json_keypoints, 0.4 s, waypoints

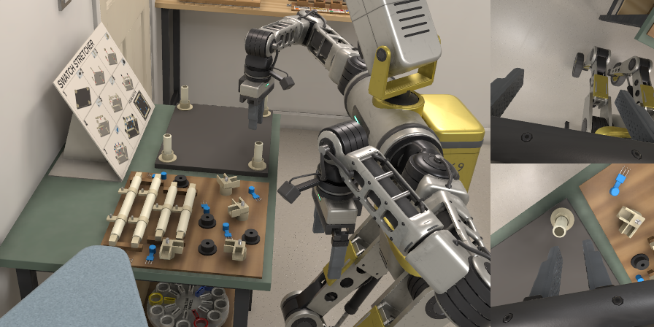R 284 -280 158, -1 0 -100, 50 87 -1, 26. L 239 295 224, 0 0 -100, 0 -100 0, 110. Base. Camera 508 1121 920, -12 -84 -53, -99 11 5
{"right": {"points": [285.7, -280.2, 277.7, 273.0, -300.3, 157.8, 295.9, -260.4, 157.6]}, "left": {"points": [238.6, 295.2, 343.5, 238.7, 230.2, 223.5, 238.6, 360.2, 223.5]}, "base": [0.0, 0.0, 0.000]}

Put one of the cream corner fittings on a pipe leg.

{"right": {"points": [348.0, -207.0, 262.6, 335.4, -227.1, 142.8, 358.2, -187.2, 142.5]}, "left": {"points": [239.1, 295.6, 343.2, 239.1, 230.5, 223.3, 239.0, 360.5, 223.1]}}
